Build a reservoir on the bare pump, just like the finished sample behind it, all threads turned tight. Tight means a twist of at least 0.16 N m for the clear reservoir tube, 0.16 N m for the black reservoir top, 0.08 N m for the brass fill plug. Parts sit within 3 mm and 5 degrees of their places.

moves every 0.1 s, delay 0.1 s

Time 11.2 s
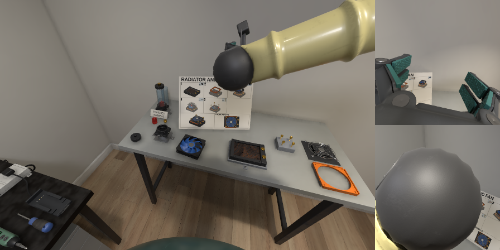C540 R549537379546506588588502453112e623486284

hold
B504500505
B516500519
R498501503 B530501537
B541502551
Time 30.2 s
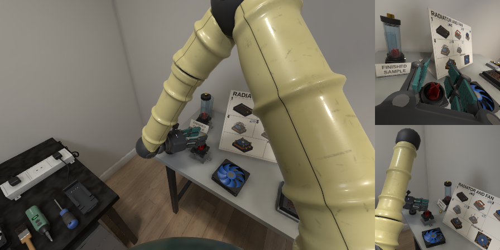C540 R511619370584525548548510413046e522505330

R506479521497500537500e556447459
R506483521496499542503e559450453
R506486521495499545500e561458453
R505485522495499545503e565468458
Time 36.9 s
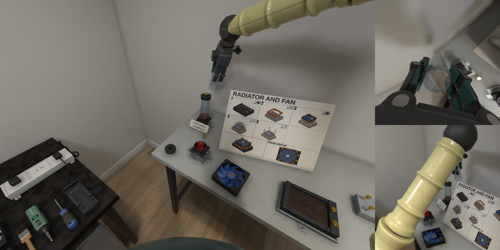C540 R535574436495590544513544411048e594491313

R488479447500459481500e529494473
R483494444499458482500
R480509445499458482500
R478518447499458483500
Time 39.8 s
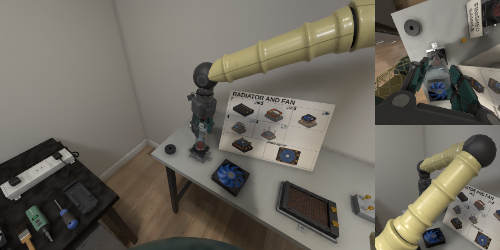C540 R513610369500600500594500535048e609503318

R499500499500556499500
R499500499500558499500e470471485
R499500499500559499500
R499500499499559499500
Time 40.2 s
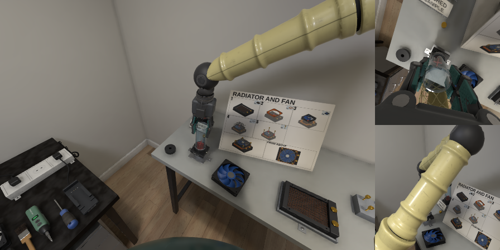C540 R513610369499600500589501454048e599492312

R499500500499559498500
R499500500499558498500
R499500499499558498500
R499500499499559499500
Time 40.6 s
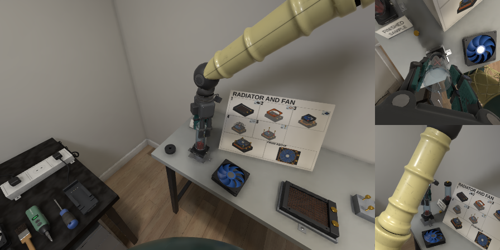C540 R513610369499600501520501402048e581479304

R499500499499559499500
R499500499499558499500
R499501499500558499500
R499500499500559499500
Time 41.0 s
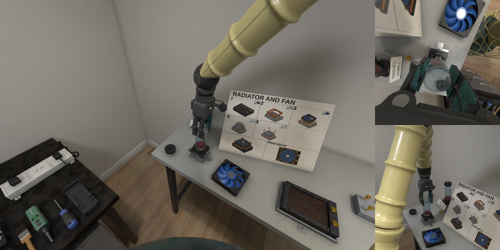C540 R513610369499600500436499423048e560471296

R499501499500559498500e446495484
R499501499499558498500
R499501499499558498500
R499501499499558498500
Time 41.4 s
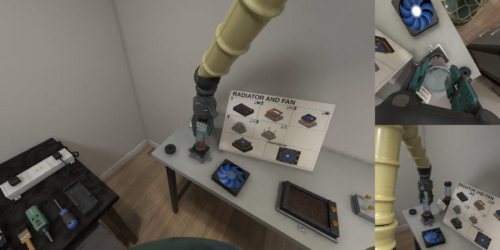C540 R513610369498600500400498502048e539468288

R499501500499553498500e453505489
R499500500499548498500e473504495
R499500500499545498500e491502500
R499501500498545499500e498501502
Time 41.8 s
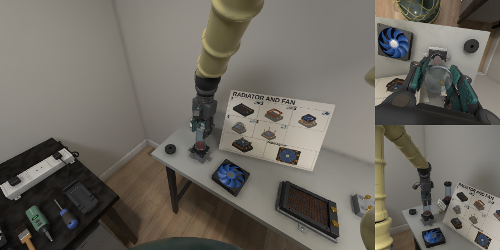C540 R513610369499600501427498568048e522469283

R499501500498544500500e500502502
R499500500498544500500e500501502
R499500500499545500500e501501502
R499500500499545500500e503500503
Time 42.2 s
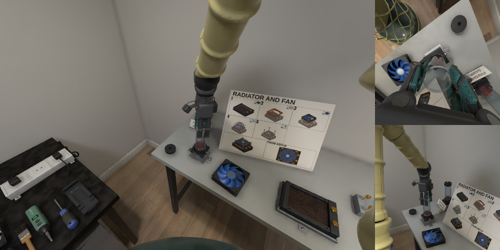C540 R513610369500600501495499600048e521469283

R499499500499545500500e502500502
R499498500499545500500e502500501
R499497500499543500500e504500501
R499496500499540500500e505499500
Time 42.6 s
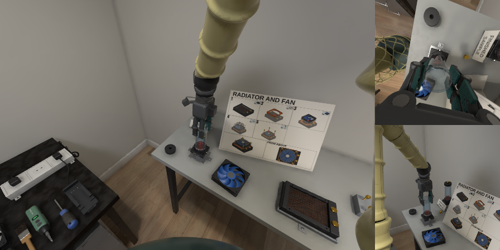C540 R513611369501600501560499580048e521469283

R499496500500531501500e501499499
R499496500500515501500e499499498
Re502499499
hold
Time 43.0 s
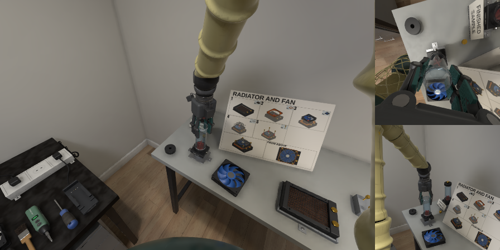C540 R513611369501600500589499546048e520470283

hold
R500499499500500500500
hold
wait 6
R500500500500500500513
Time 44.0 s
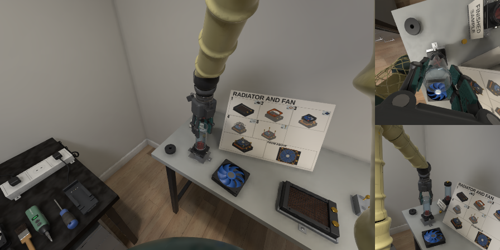C540 R513611369500600500589500546048e520470283

hold
hold
hold
R500500500500496500500
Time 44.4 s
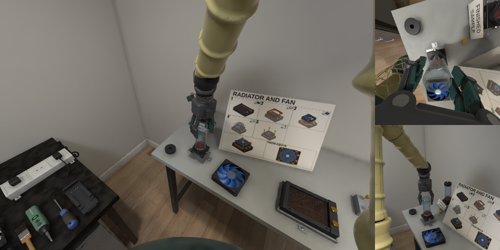C540 R513611369500600500589500546061e520470283

R499500499500481500500
R499500499500466501500
R500500500500453501500e546496513
R501499500500446500500
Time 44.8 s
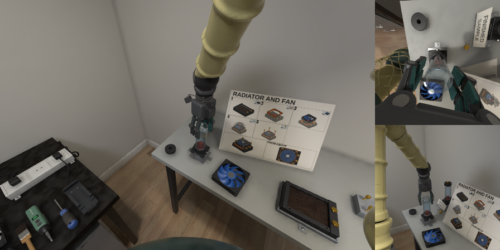C540 R513611369500600500573500568061e527469285

R500499500500443500500e553501516
R499500500500443500500
R500500500500443501500
R500500500499443501500e554511518
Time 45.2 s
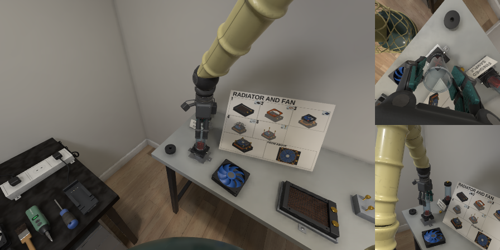C540 R513611369500600500497500600061e549469292

R500499500500443500500
R500500500500443500500e551517519
R499500500500443500500
R500500500500443501500
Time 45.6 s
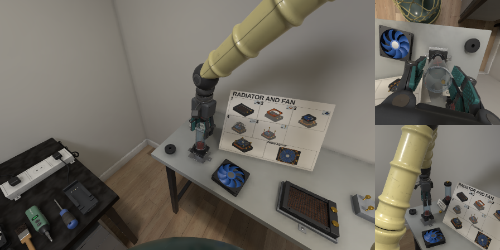C540 R513611369500600500421500561061e572475300

R500500500500443501500e546526519
R500500500500443500500
R500500500500442500500e539530518
R499500499500443500500
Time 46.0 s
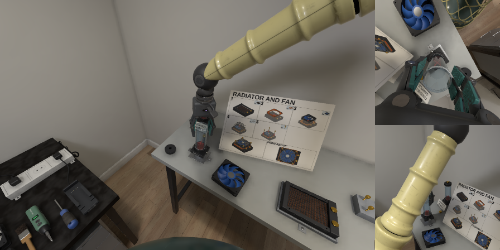C540 R513611369500600500402500478061e591485308

R500500500500443501500e533531517
R500500500499443501500
R500501500500444500500e525530515
R499501500500445500500
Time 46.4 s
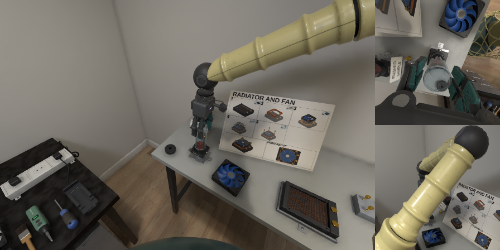C540 R513611369500600500454500411061e605498316

R499500499500445501500e519527512
R499500500500446501500
R500500500500446500500e516526510
R500500500500445500500
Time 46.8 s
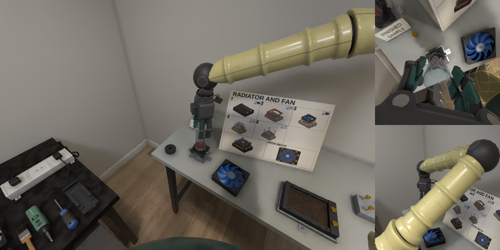C540 R513611369500600500535500406061e614510321

R500500500500446500500e513523509
R500500500500448500500
R499501499500448501500e511521507
R499500500500448501500
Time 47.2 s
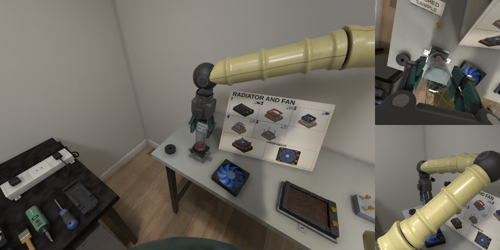C540 R513611369500600500588500453061e619520325

R500500500500453500500e507518506
R499500500500463500500
R499500500500476500460
R500500500500490500460
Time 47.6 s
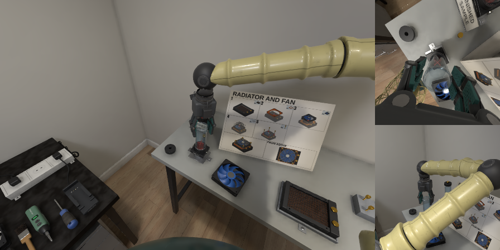C540 R512611369500600500595500530061e622527328

R500500499500498500460
R500500499500500500490
R500500499500508500490
R500501499500524500490e498494498
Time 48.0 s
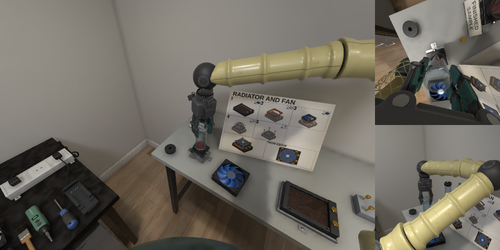C540 R513611369500600500592500539048e623528328

R500501499500538500500
R500501499500548500500e493484495
R500501499499553500500
R500501499499554499500e490481494
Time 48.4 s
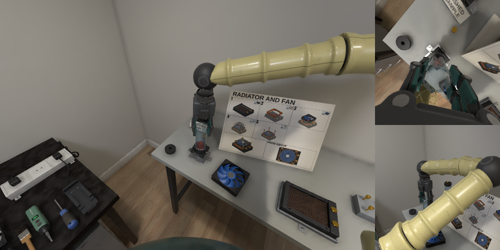C540 R513611369500600500600500499048e621523326

R499501499500554499500
R499501499500554499500e487478492
R499501499499554499500
R499501499499554499500e483476492
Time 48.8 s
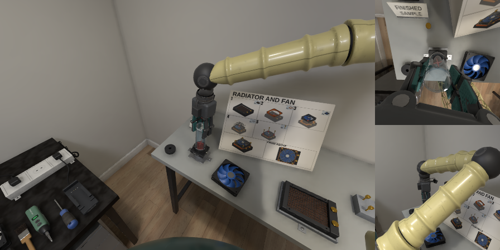C540 R513611369499600501560501420048e616514323

R499501499499556499500
R499501499499556499500e479473490
R499501499499556499500
R499501500499557499500e474473488
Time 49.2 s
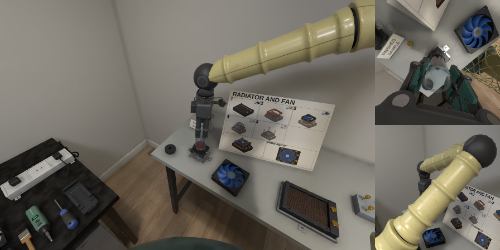C540 R513611369499600501481501402048e609503318

R499501499499558499500
R499501500499558499500e468471486
R499501500499559499500
R499501500499559499500e461471484
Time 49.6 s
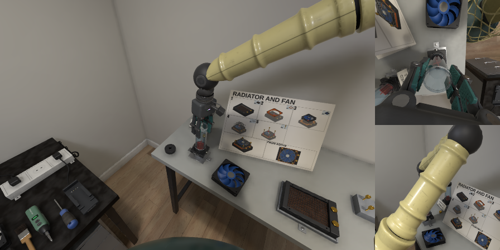C540 R513611369500600500412500452048e597490312

R499501500500559499500e458473483
R499501500500559498500
R499501500500559498500e449475481
R499501499500558498500
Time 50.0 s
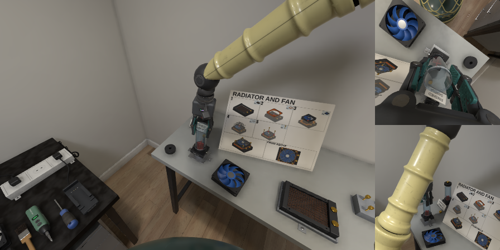C540 R512611369499600500408499539048e580479304

R500501499499558498500e446482482
R500501499499558498500
R499501499499559498500e444489484
R499501499499559498500
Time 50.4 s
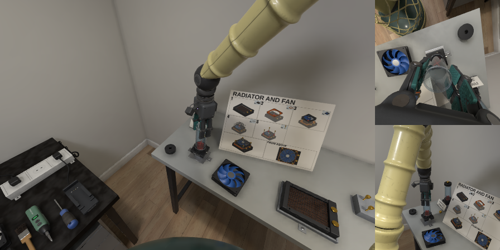C540 R513611369499600501472499596048e559470295

R500501499499558499500
R500501499499558499500e446500486
R500501499499558499500
R500501499499554499500e450505488
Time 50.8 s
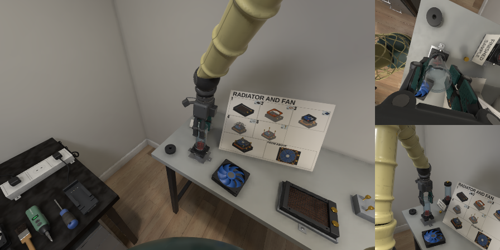C540 R513611369500600501557500582048e536468288

R499501499499546499500e466505493
R499501499500530499500e484503497
R500501499500512499500
hold
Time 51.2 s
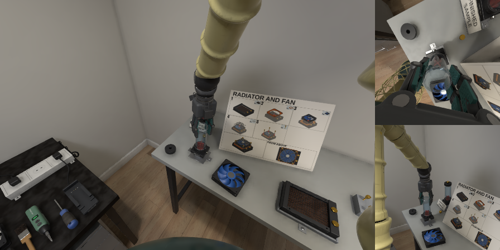C540 R513611369500600500596500528048e522469284

hold
R499501499500500499513
hold
hold
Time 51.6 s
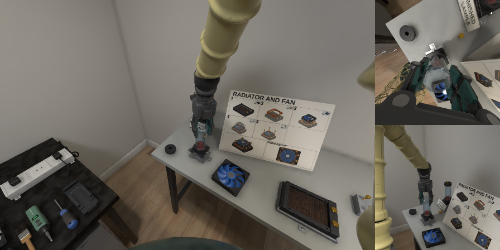C540 R513611369500600500597500526053e522470284

hold
R501499500500496500500
R501499500500482500500
R500500500500466500500
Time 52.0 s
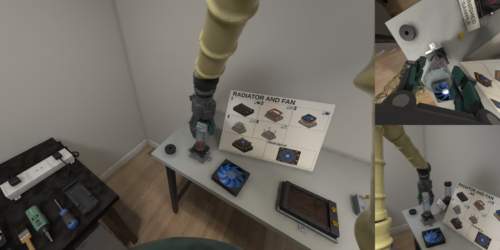C540 R513611369500600500596500528061e522470284

R500500500500453501500e546497513
R500499500500446501500
R500500500500443500500e554501516
R500500500500443500500
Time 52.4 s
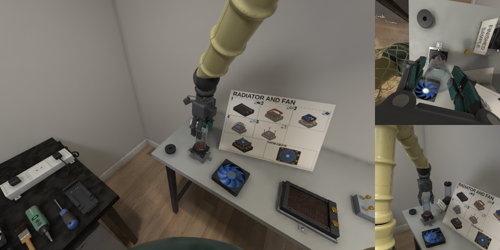C540 R513611369500600500558500581061e539468289

R499500501500443501500
R500500500500443501500e552511518
R500500500500443500500
R500499500500443500500e550518518
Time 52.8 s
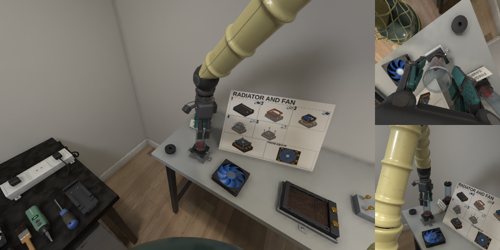C540 R513611369500600500475500597061e561471297

R499500500500443500500
R500500500500443501500e548523519
R500500500500443501500e546526520
R500500500500443500500
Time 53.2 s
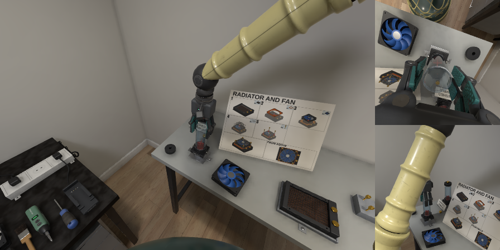C540 R513611369500600500410500543061e582480305

R500500500500443500500e537529518
R499500499500443500500
R500501499500443500500e532531516
R500500500500443500500
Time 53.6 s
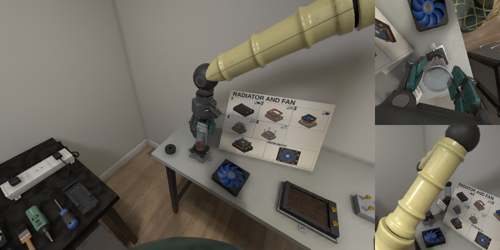C540 R513611369500600500409500458061e599492313

R500500500500445501500e526529514
R499500500499445501500
R499501500500445500500e519528513
R499501500500446500500
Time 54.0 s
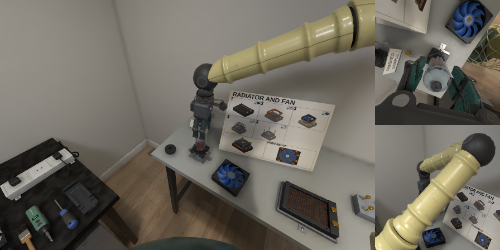C540 R513611369500600500472500404061e610505319

R500500499500446500500e516525510
R500499499500445501500
R500500500500446501500e513523508
R500501500500447500500
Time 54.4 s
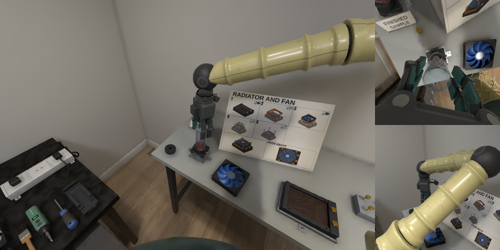C540 R513611369500600500552500415061e617516323

R499501500500448500500e509521508
R499500500500448500500
R500500500500453500500e507518506
R500500500500463500500
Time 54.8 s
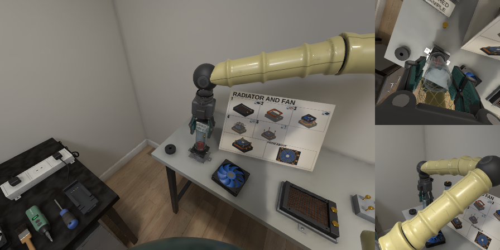C540 R513611369500600500595500468061e621524327

R500500500500477500460
R499499500500490501460
R499500499500497500460
R500500500500500500490
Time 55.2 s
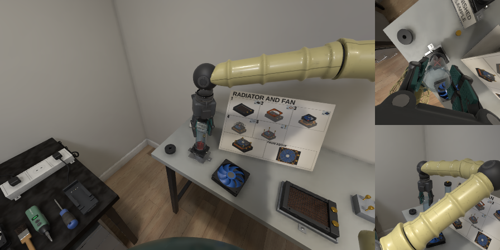C540 R513611369500600500599500516047e623528328

R500500500500508500490
R500501500500523500490e498496499
R500501500500537500500
R500501500500546500500e493484495
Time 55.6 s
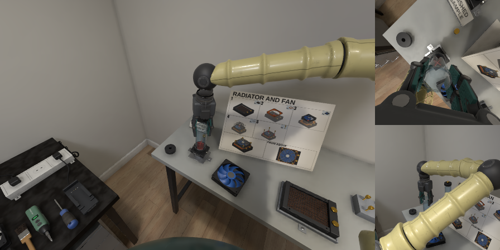C540 R513611369500600500600500501047e622527328

R500501499500551500500
R499501499500553499500e490481494
R499501500499552499500
R500501500499553499500e488479493
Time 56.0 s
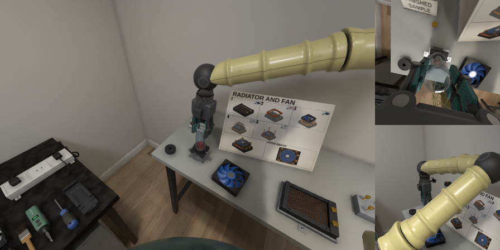C540 R513611369500600501574501433047e619519325

R500501499499554499500
R499501500499554499500e483476492
R499501500499555499500
R499501500499555499500e480475491
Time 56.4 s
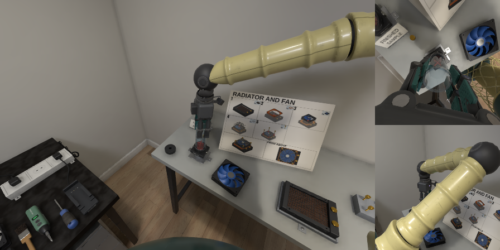C540 R513611369499600501503501400047e613509321

R499501500499554499500
R499501500499555499500e477474489
R499501500500557499500
R499501500500557499500e470472486
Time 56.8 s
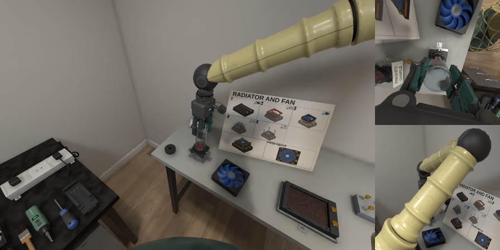C540 R512611369500600500435500424047e604498316

R499501499500557499500
R499501500500557499500e462471484
R499501500500557498500
R499501500499557498500e455473483
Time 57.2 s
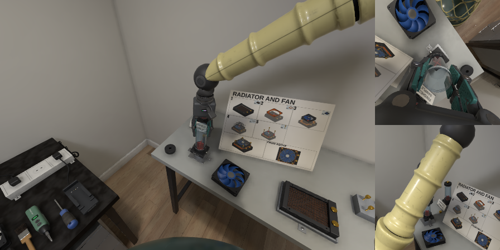C540 R513611369499600500401499511047e591486309

R499501500499557498500
R499501500499557498500e449478483
R499501499499557497500
R499501499499557498500e447484483
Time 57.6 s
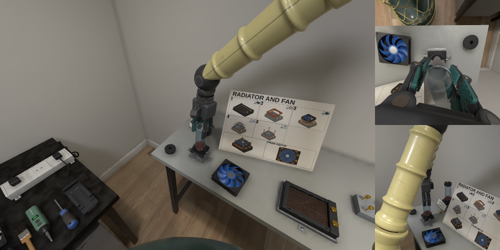C540 R513611369498600500444499583047e572475301

R499501500499557498500
R500501500499557499500e448492485
R499501500499556499500
R499501500499551499500e453497487
